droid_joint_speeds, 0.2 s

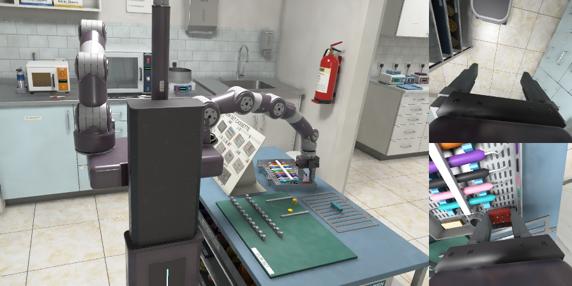R joints 83 77 13 40 -9 50 113, 95 -734 34, -12 -2 -99, -18 -98 4, 43. L joints -7 15 28 110 0 27 7, 386 147 199, 0 0 -100, 0 100 0, 94. Torso joints 830. Base. Camera -1125 253 776, 86 -36 -36, -36 -93 7

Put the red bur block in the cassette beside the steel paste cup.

[0.13, -0.10, 0.07, 0.13, 0.37, -0.21, -0.36, 0.65, 0.00, 0.00, 0.00, -0.01, 0.00, 0.00, 0.00, 0.00, 0.000, 0.000, 0.000, 0.00]
